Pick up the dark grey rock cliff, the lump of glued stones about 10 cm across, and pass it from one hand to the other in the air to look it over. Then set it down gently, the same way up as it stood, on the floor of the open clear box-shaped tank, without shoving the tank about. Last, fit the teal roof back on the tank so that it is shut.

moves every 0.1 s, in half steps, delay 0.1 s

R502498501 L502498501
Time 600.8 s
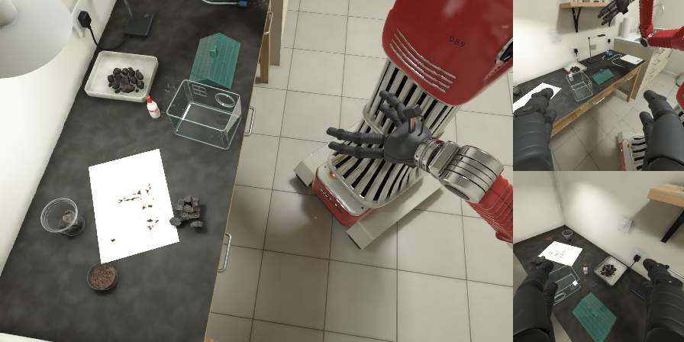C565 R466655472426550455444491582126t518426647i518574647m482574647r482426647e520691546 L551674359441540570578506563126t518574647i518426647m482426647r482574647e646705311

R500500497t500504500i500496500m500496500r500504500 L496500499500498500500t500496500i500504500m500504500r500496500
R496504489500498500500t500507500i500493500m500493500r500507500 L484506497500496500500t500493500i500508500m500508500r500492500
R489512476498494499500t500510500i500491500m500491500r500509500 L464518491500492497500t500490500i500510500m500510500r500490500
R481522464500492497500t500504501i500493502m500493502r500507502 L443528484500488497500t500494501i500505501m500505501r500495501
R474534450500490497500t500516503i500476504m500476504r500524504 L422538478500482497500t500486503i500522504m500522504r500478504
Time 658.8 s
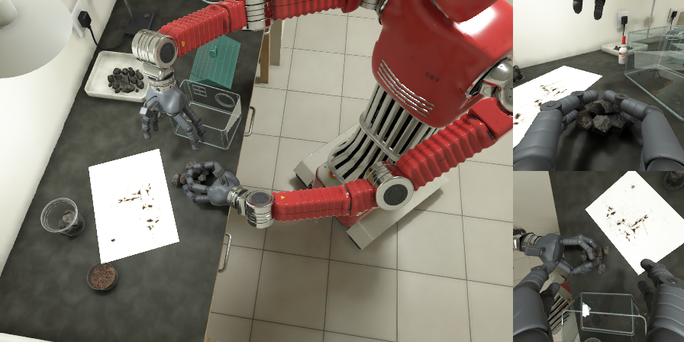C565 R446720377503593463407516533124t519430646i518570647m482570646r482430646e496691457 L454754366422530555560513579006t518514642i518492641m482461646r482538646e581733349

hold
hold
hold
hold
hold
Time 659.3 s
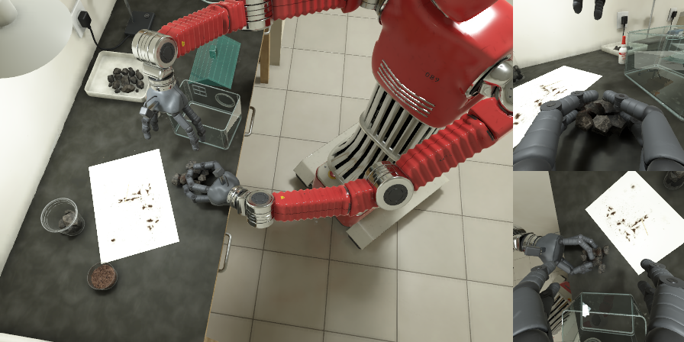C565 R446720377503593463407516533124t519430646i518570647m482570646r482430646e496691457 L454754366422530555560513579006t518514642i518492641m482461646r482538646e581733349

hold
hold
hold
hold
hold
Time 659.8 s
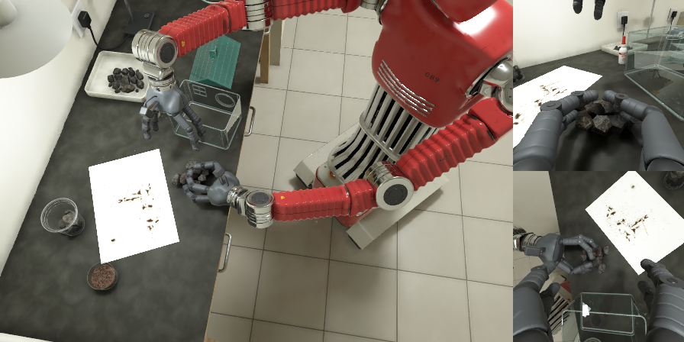C565 R446720377503593463407516533124t519430646i518570647m482570646r482430646e496691457 L454754366422530555560513579006t518514642i518492641m482461646r482538646e581733349

hold
hold
hold
hold
hold
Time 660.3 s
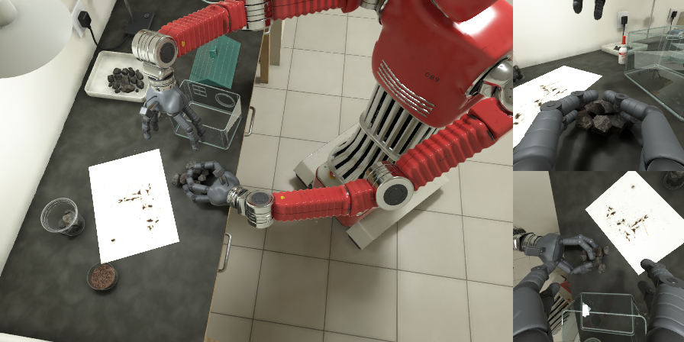C565 R446720377503593463407516533124t519430646i518570647m482570646r482430646e496691457 L454754366422530555560513579006t518514642i518492641m482461646r482538646e581733349

hold
hold
hold
hold
hold
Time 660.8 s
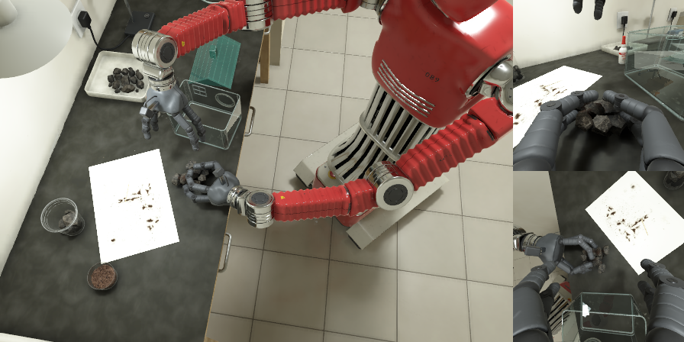C565 R446720377503593463407516533124t519430646i518570647m482570646r482430646e496691457 L454754366422530555560513579006t518514642i518492641m482461646r482538646e581733349

hold
hold
hold
hold
hold
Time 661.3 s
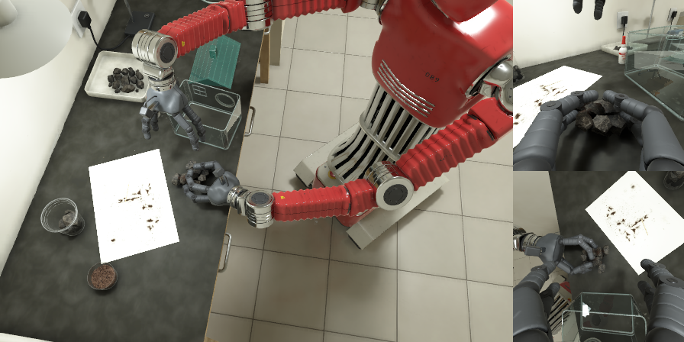C565 R446720377503593463407516533124t519430646i518570647m482570646r482430646e496691457 L454754366422530555560513579006t518514642i518492641m482461646r482538646e581733349

hold
hold
hold
hold
hold
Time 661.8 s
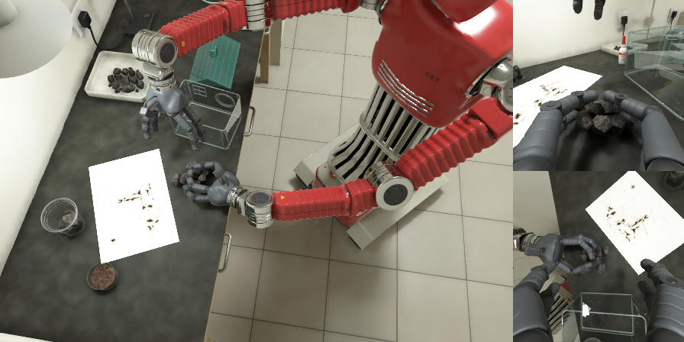C565 R446720377503593463407516533124t519430646i518570647m482570646r482430646e496691457 L454754366422530555560513579006t518514642i518492641m482461646r482538646e581733349

hold
hold
hold
hold
hold
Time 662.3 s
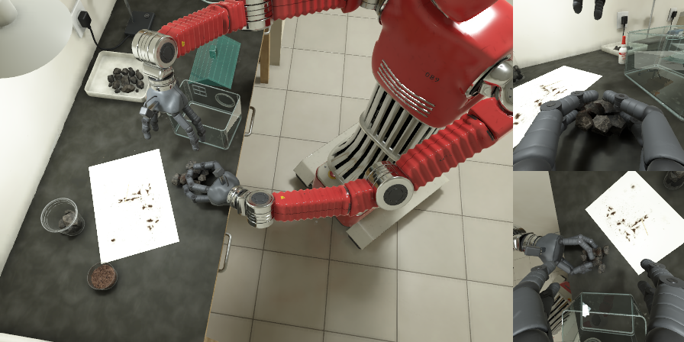C565 R446720377503593463407516533124t519430646i518570647m482570646r482430646e496691457 L454754366422530555560513579006t518514642i518492641m482461646r482538646e581733349

hold
hold
hold
Lt500516504i500492503m500514498r500486498
Lt500514504
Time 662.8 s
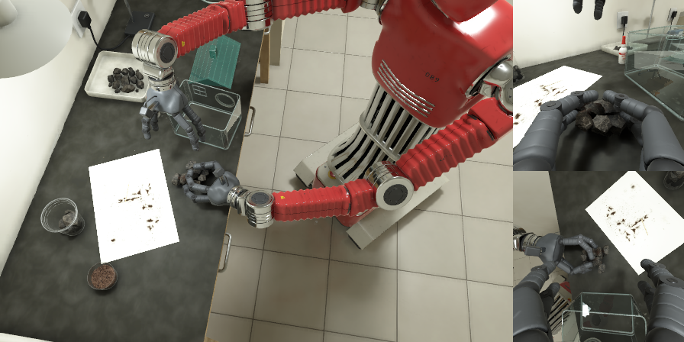C565 R446720377503593463407516533124t519430646i518570647m482570646r482430646e496691457 L454754366422530555560513579011t518518644i518490642m482461646r482538646e581733349

Lt500515503i500492503
Lt500515502i500492503m500515498
Lt500515501i500491502
Lt500514500i500492502m500510499r500491499
Lt500512499i500493501
